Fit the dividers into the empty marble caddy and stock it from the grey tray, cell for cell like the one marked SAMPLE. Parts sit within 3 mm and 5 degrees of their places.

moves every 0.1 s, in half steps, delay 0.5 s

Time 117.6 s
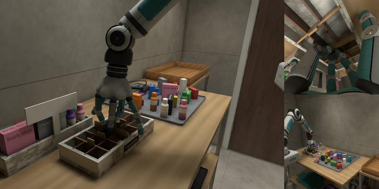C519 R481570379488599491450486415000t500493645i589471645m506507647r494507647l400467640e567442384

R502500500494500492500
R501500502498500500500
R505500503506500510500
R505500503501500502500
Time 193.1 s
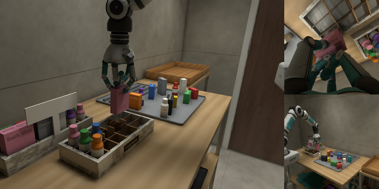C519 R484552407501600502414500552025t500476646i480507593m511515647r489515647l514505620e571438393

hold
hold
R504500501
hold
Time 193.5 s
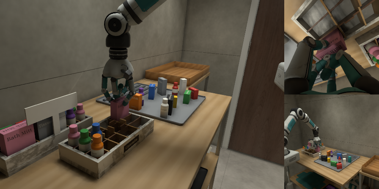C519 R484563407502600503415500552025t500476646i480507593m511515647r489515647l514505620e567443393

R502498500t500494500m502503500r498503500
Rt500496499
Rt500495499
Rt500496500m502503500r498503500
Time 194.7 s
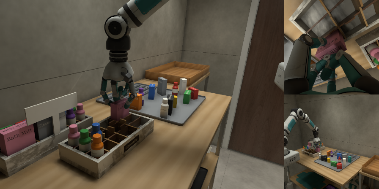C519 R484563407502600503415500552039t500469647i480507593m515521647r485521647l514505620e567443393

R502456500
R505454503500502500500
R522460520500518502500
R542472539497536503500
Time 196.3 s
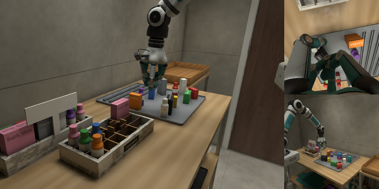C519 R516554437493600498523504597042t500469647i480507593m517523647r484523647l514505620e590424405

R567504560485586500500
R569504561485584500500
R569504563485584500500
R571504563484586500500
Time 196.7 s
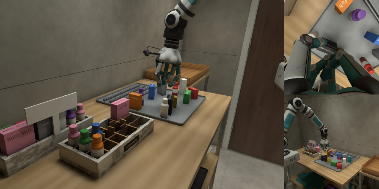C519 R531555451488599495578512561042t500469647i480507593m517523647r484523647l514505620e597422411

R572504564482586497500
R574504566482584497500
R573504568482580497500
R572504566482576497500
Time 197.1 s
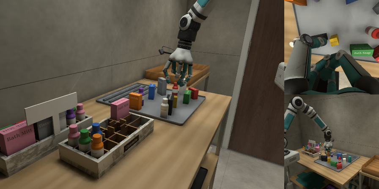C519 R545556464483598493599517499042t500469647i480507593m517523647r484523647l514505620e604421417

R565504560484566498500
R557504550486552498500
R546502539490538498500
R532502527494526499500
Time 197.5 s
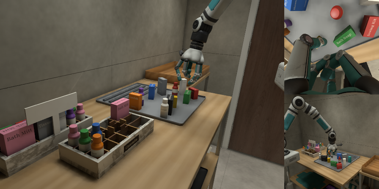C519 R561558479479597491578511439042t500469647i480507593m517523647r484523647l514505620e611423425

R517500513498512500500
hold
R500498498500500498500
hold
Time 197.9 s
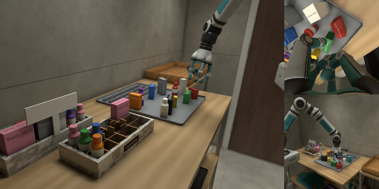C519 R573559490476597489546501411042t500469647i480507593m517523647r484523647l514505620e616425432

hold
hold
hold
R501498496
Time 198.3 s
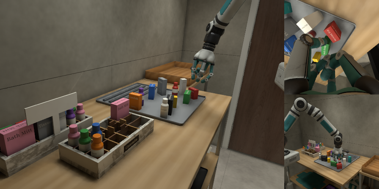C519 R575559492476597489541500409042t500469647i480507593m517523647r484523647l514505620e617426433

hold
hold
R500498498
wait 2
Rt500492501
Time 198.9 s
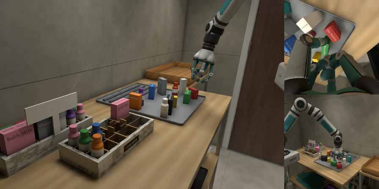C519 R575559492477597489541500409042t500469647i480507593m517523647r484523647l514505620e617426433

hold
Rt500492501
Rt500492500
Rt500492500
Rt500492500
Rt500491500
Rt500491500
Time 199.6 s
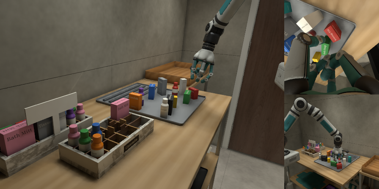C519 R575559492477597489541500409047t500461647i480507593m517523647r484523647l514505620e617426433

Rt500492499
Rt500495499
hold
hold
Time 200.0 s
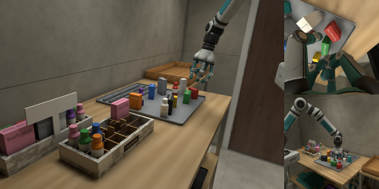C519 R575559492477597489541500409054t500451648i480507593m517523647r484523647l514505620e617426433

R500518498
R502538499
R502550499
R500554498
R500546498
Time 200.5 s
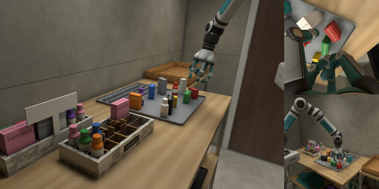C519 R575559492477597489541500409059t500443647i480507593m517523647r484523647l514505620e617426433

R500532498
R502516499
hold
hold
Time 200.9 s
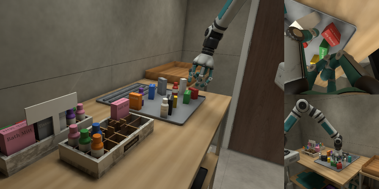C519 R575568492477597489542500409060t500443647i480507593m517523647r484523647l514505620e614431438

hold
Rt500510500m498497501r502497501
hold
hold
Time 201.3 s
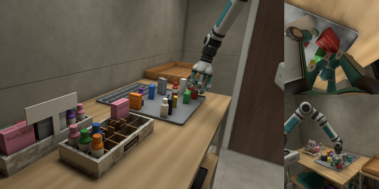C519 R575574492477597489542500409060t500443647i480507593m517523647r484523647l514505620e613433441

Rm498497500r502497500
Rm498497500r502497500
Rm498497500r502496500
Rt500501500m498497500r503496499
Rt500503499m498498500r503495499
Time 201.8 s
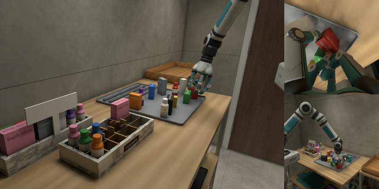C519 R575574492477597489541500409051t500452647i480507593m516521648r485521648l514505620e613433441

Rt500505499m497498500r503495498
Rt500507498m497497500
Rt500507498m497497499
Rt500508498m498497499
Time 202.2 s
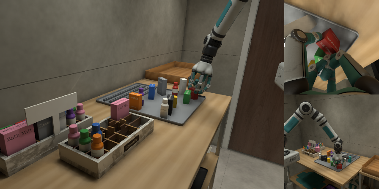C519 R575574492477597489541500409045t500452647i480507593m513518648r488518648l514505620e613433441

R500496498m499497499
R500484498
R500470498
R502454499
R502448499
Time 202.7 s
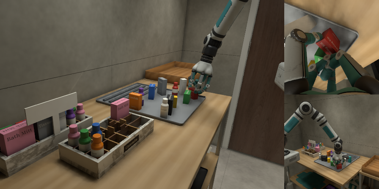C519 R575574492477597489541500409043t500454646i480507593m512518649r488517649l514505620e613433441

R502464499
hold
R500498498
hold
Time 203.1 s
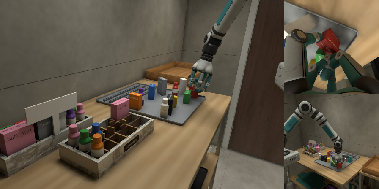C519 R575570492477597489541500409043t500454646i480507593m512518649r488518649l514505620e615430438

R501494496
R496474491503492503500
R488456481505480503500
R474452458514456503500
